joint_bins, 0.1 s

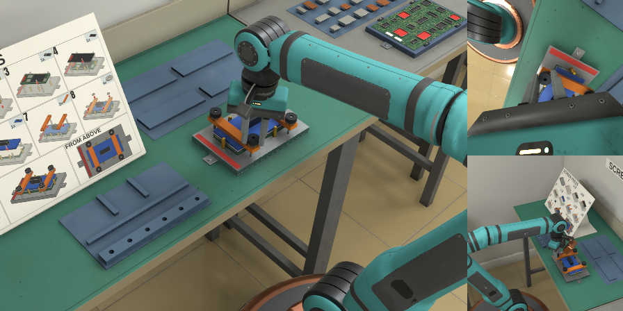R joints -12 -31 129 0 82 55, 340 59 64, 0 0 -100, 68 73 0, 23. Camera -451 742 984, 57 -46 -68, -58 -81 6

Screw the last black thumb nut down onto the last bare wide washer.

128 128 128 128 128 167 40
